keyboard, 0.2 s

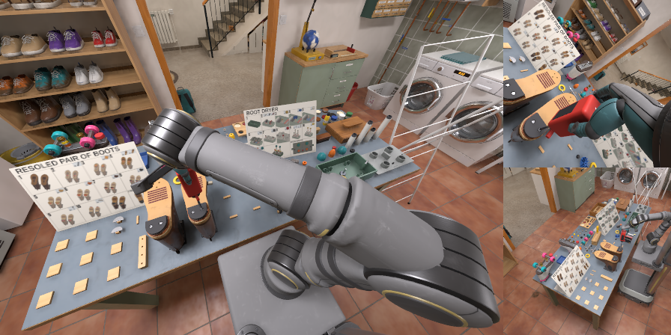R -164 335 263, 3 100 4, -54 -1 84, 36, tips 18 14 105, 17 63 105, 3 63 106. Base. Head -22 50. Camera 742, 0 77 64, 100 0 0

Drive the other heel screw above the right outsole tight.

> x15
